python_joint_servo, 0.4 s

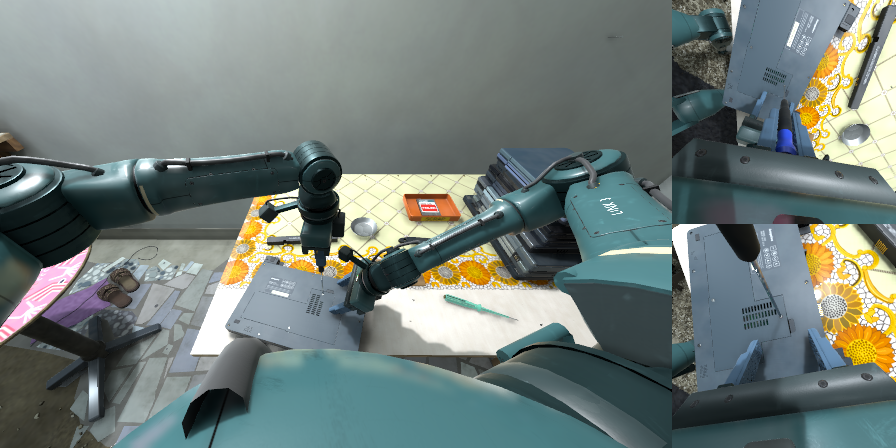R joints 81 54 -127 124 26 -31 49, 365 -130 39, 34 46 -82, 82 -57 1, 66. L joints 91 -2 -95 86 92 -85 153, 388 -100 190, 0 0 -100, 91 -43 0, 17. Torso joints 383. Base. Head -20 45. Camera 105 -28 573, 67 -24 -71, -34 -94 0
right.servo_j([1.412, 0.947, -2.210, 2.166, 0.455, -0.534, 0.853])
right.gripper.move(0.066)
left.servo_j([1.596, -0.038, -1.660, 1.503, 1.600, -1.485, 2.671])
left.gripper.move(0.017)
torso.move(0.383)
base.move(0.000, 0.000, 0.000)
head.move(-0.351, 0.784)

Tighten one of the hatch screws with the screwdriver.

right.servo_j([1.408, 0.943, -2.208, 2.164, 0.450, -0.541, 0.856])
left.servo_j([1.591, -0.026, -1.664, 1.522, 1.593, -1.478, 1.708])
left.gripper.move(0.000)
torso.move(0.382)
